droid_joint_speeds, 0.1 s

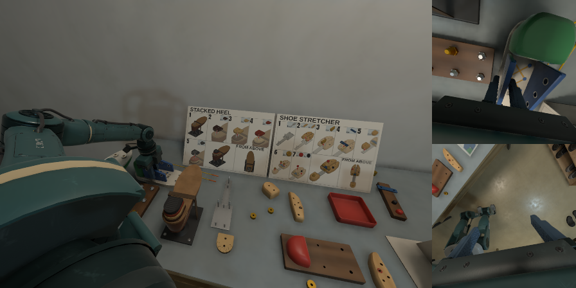R joints 28 128 -10 121 130 -91 18, 268 -399 400, 0 0 -100, 0 -100 0, 110. L joints 88 92 -118 78 97 -61 102, 308 629 57, 0 0 -100, 89 46 0, 22. Torso joints 441. Base. Head 43 34. Camera 94 60 587, 60 56 -56, 68 -73 0

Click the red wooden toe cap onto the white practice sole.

[0.00, 0.00, 0.00, 0.00, 0.00, 0.00, 0.00, 0.00, 0.07, 0.09, 0.13, 0.08, -0.10, -0.18, 0.03, 0.80, 0.000, 0.000, 0.000, 0.00, 0.00, 0.00]
